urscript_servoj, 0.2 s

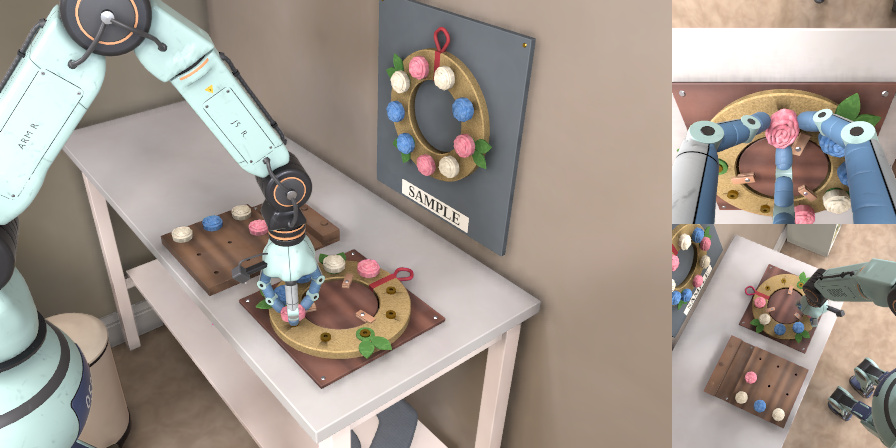R joints -3 24 118 -1 29 -77, 408 19 38, 0 0 -100, 17 99 0, 31, tips 0 -23 146, 20 11 146, -21 12 145. Torso joints 256. Base. Camera 253 -860 790, 22 81 -55, 96 -27 -2
servoj([-0.0457, 0.4238, 2.0535, -0.0177, 0.5080, -1.3385])
rq_move(199)
set_thumb([0.000, -0.023, 0.146])
set_index([0.020, 0.011, 0.146])
set_middle([-0.021, 0.012, 0.145])
set_torso([0.256])
set_base([0.000, 0.000, 0.0000])

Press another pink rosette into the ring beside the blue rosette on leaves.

servoj([-0.0454, 0.4313, 2.0556, -0.0181, 0.4975, -1.3382])
rq_move(225)
set_thumb([0.000, -0.017, 0.143])
set_index([0.011, 0.005, 0.141])
set_middle([-0.014, 0.008, 0.142])
